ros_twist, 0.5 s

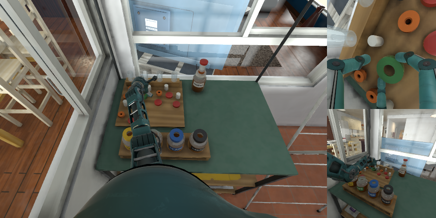R 735 24 53, 48 -9 -87, -86 15 -48, 59, tips 0 -33 150, 35 20 152, -35 20 152. Base. Head -8 55. Camera 102 -10 761, 57 -8 -82, -14 -99 0

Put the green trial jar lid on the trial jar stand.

twist: {linear: {x: -0.139, y: 0.002, z: 0.133}, angular: {x: 0.01, y: 0.00, z: -0.35}}
gripper: {position: 0.045}
thumb: {thumb_x: 0.000, thumb_y: 0.000, thumb_z: 0.000}
index: {index_x: 0.000, index_y: 0.000, index_z: 0.000}
middle: {middle_x: 0.000, middle_y: 0.000, middle_z: 0.000}
cmd_vel: {linear: {x: 0.000, y: 0.000}, angular: {z: 0.000}}
head: {pan: 0.00, tilt: 0.00}
